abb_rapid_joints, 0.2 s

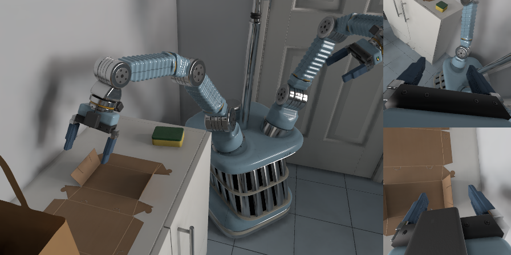R joints 47 9 -16 50 -7 70 -29, 282 -775 83, 21 -51 -84, -63 -73 28, 94. L joints -20 4 -5 82 39 102 103, 350 69 165, -31 -78 -54, -95 28 13, 94. Torso joints 236. Camera 950 -808 593, -72 38 -58, 47 88 -1
T_ROB_R: MoveAbsJ [47.4,9.4,-16.4,49.7,-7.3,69.8,-29.0], vmax, fine, tool0;
T_ROB_R: g_MoveTo 93.7;
T_ROB_L: MoveAbsJ [-20.4,3.6,-4.7,82.1,39.0,101.7,102.7], vmax, fine, tool0;
T_ROB_L: g_MoveTo 94.0;
Set_torso [236.1];

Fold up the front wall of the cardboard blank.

T_ROB_R: MoveAbsJ [46.3,13.4,-16.4,40.9,-11.6,79.4,-35.9], vmax, fine, tool0;
T_ROB_L: MoveAbsJ [-20.4,3.6,-4.7,82.2,39.0,101.7,102.7], vmax, fine, tool0;
